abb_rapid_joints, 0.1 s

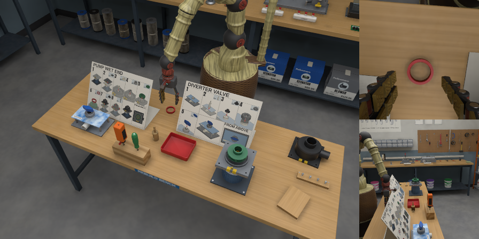R joints 60 5 44 106 0 26 137, 245 -373 86, -1 1 -100, 28 96 0, 74. Torso joints 248. Base. Camera 1516 -243 1259, -69 -4 -72, -4 100 -2
MoveAbsJ [60.0,4.6,44.0,105.7,-0.4,26.1,136.5], vmax, fine, tool0;
g_MoveTo 74.0;
Set_torso [247.9];
Set_base [0.0,0.0,0.0];

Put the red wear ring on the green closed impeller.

MoveAbsJ [60.0,7.0,45.9,104.6,-0.5,22.3,136.6], vmax, fine, tool0;
